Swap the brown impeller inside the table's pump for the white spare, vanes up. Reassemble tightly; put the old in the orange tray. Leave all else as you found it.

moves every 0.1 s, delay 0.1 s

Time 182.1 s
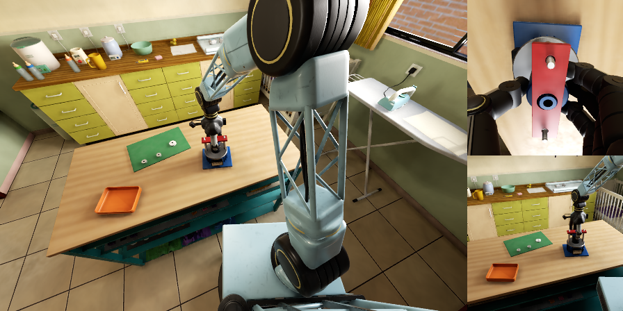C552 R473660396500600500488500599048t500467675i530523675m500538678r470524676e520516321

R500490500
R500480501i500498499m500479495
R500470501
R500464500
R501464500
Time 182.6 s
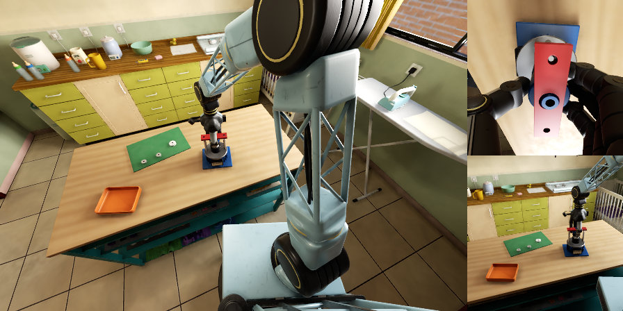C552 R473653396500600500488500599048t500468675i530524676m500540678r470525676e522514317

R501470500t500519493m500478495r500495498
R500479500
R500489500
hold
hold
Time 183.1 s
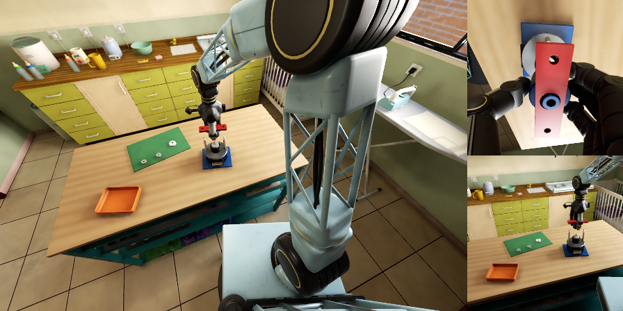C552 R473640396500600500488500599048t500469675i530524676m500540678r470525676e525511311

hold
R495498498
R488496496
R478495492
R470494489
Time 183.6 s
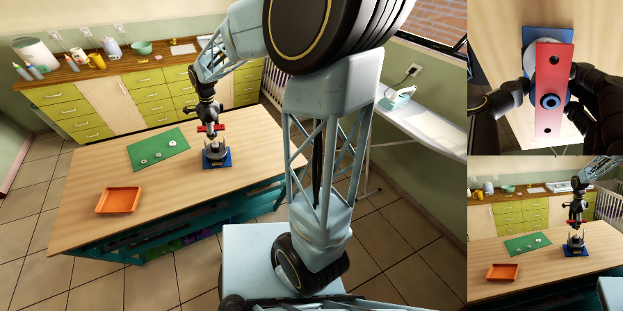C552 R470640395500600500488500599048t500469675i530524676m500540678r470525676e524511311

R460496485
R453498484
R449503483
R449509482
R451515482
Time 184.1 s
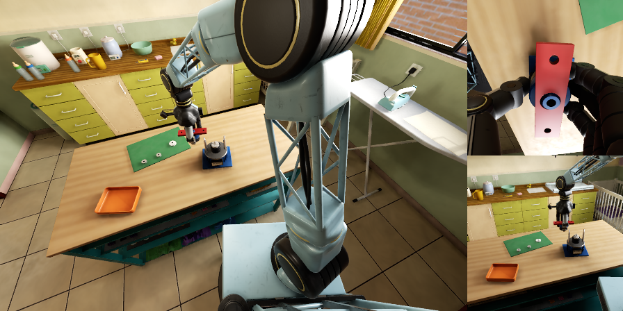C552 R447640387500600500488500599048t500469675i530524676m500540679r470525676e516513312

R454521483
R458529486
R463536487
R470542489
R477546491
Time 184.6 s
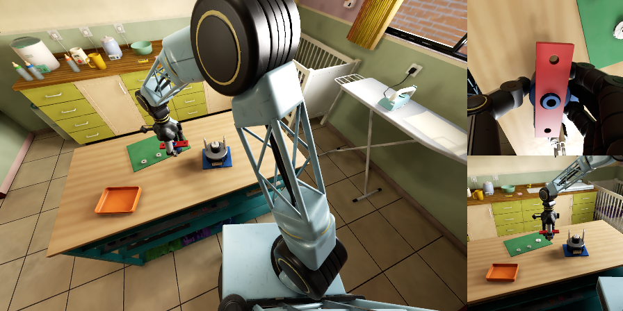C552 R425655379500600500488500599048t500469675i530524676m500540679r470525676e502521318

R485550495
R491551497
R497547498
R500540499
R501530500t500518494m500477494
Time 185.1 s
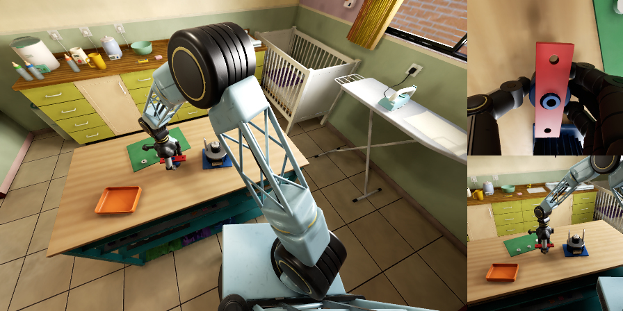C552 R419680377500600500488500599048t500469675i530524676m500540679r470525676e489532326

R501521501
R501513500
R501507500
hold
hold
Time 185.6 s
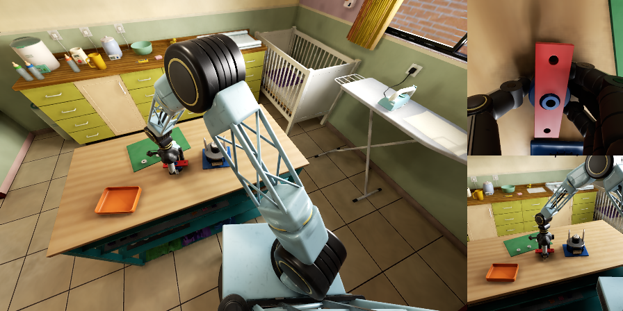C552 R419689377500600500488500599048t500469675i530524675m500540678r470525676e485537329

R500501500t500514496i500498500m500483496r500497499
R500500500t500505499i500499500m500494499r500499500
Rt500499500i500501500m500500501r500501500
Rm500501500
Ri500501500r500501500
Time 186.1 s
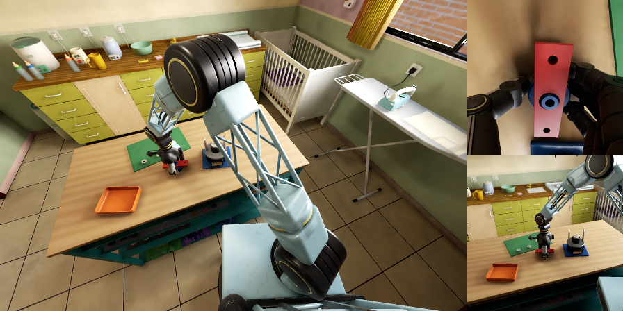C552 R419689377500600500488500599052t500467675i530525676m500542679r470526676e484537329

R501499500t500500499i500502500m500501500r500501500
Rt500498500i500504500m500502500r500503500
Rt500492500i500512501m500506500r500511501
R500499500t500488501i500515502m500508500r500515502
Rt500491501m500505500
R500499499i500507501m500501499
Rm500499500
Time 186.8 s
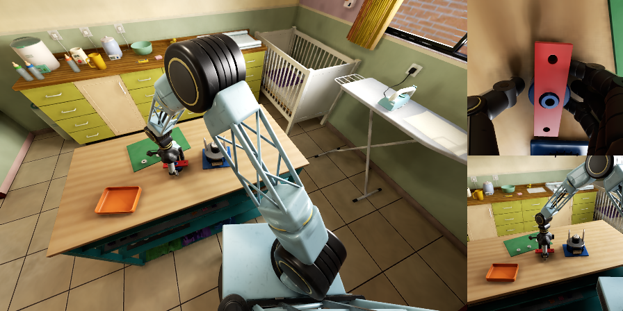C552 R419689377500600500488500599069t500457676i530539677m500549678r470540678e485537329

Rm500498500
Rm500497500
R500499500m500497500
R500494500i500501500m500497500
R500486500m500497500
R501474500
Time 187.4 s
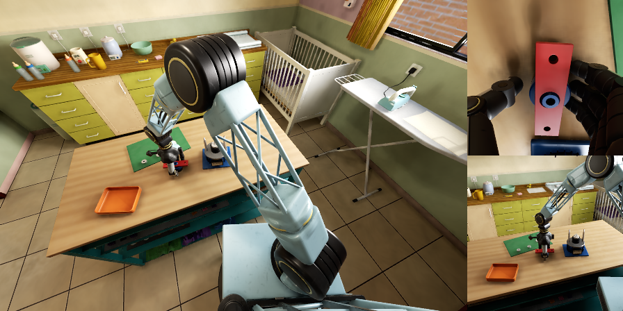C552 R419688377500600500488500599067t500456676i530542678m500545678r470542678e485537329

R501464500m500498500
R502454501
R503448502
R510445504
R517447506
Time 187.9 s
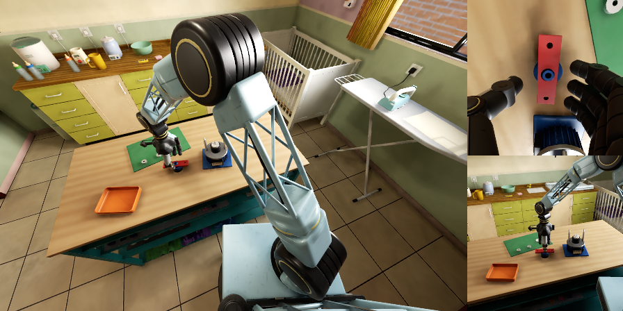C552 R419669377499600500488500599064t500456676i530542678m500543678r470542678e493528322

R527452509
R534458512
R542466515
R546473518
R550482519
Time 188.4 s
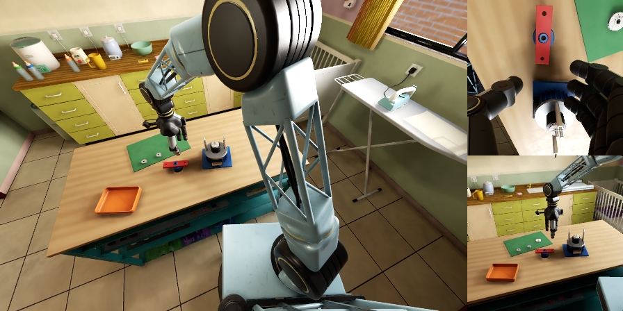C552 R434645383499600500488499599064t500456676i530542678m500543678r470542678e508517314

R552488519
R553494519500500499500
R551498518
R545502517
R538504514
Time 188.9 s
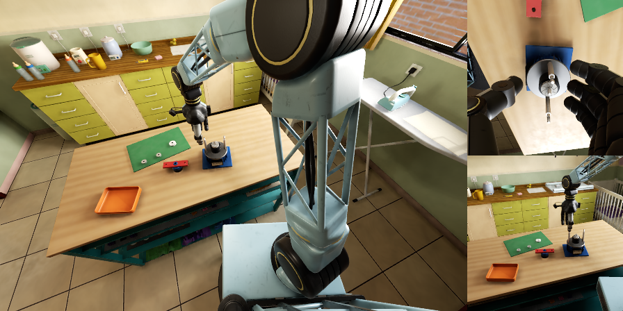C552 R460639392499600500488500599064t500456676i530542678m500543678r470542678e520512312

R527504510
R517503506
R507502502
hold
R500500500
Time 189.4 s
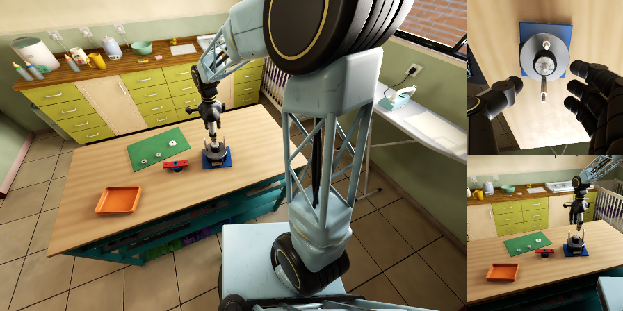C552 R473641397500600500488500599064t500456676i530542678m500543678r470542678e525511312

hold
hold
R500504501
R500510501
R500520501
R500527500
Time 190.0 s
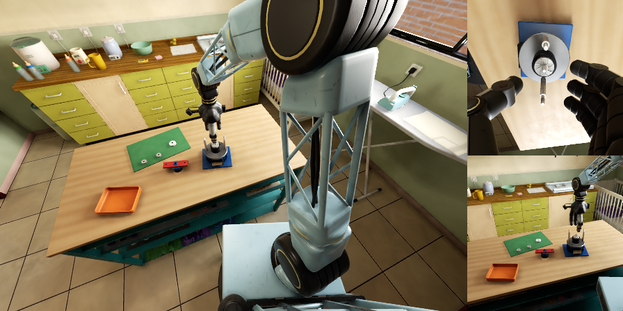C552 R473644397500600500488500599064t500456676i530542678m500543678r470542678e524512313

R500533500
R501536500
R501533500
R500526500t500502500i500499500m500498500r500498500
R500517499t500501500i500500501m500499500r500499500
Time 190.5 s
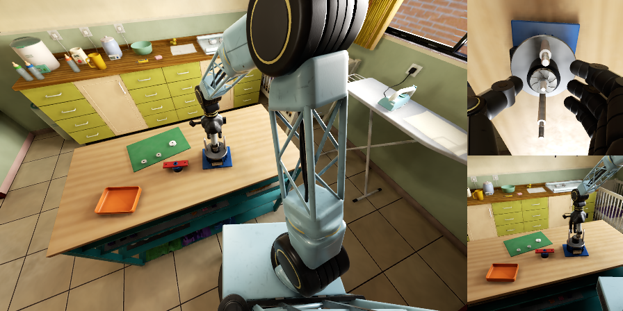C552 R473661397500600500488500599064t500456676i530542678m500543678r470542678e520516321

R500510499t500507499i500497500m500497500r500497500
R500504500t500502500i500499500m500498500r500499500
Rm500499500
R500500500t500509498i500495499m500495499r500495499
Rt500516497i500492499m500491499r500491499
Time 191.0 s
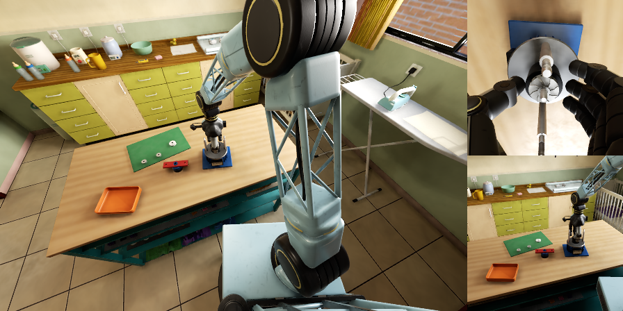C552 R473664397500600500488500599059t500459676i530541678m500540678r470540678e519518324

Rt500523494i500488498m500488498r500488498
Rt500522494i500490498m500490498r500490498
Rt500523493i500490498m500485497r500490498
Rt500523493i500493499m500483497r500493499
Ri500495500
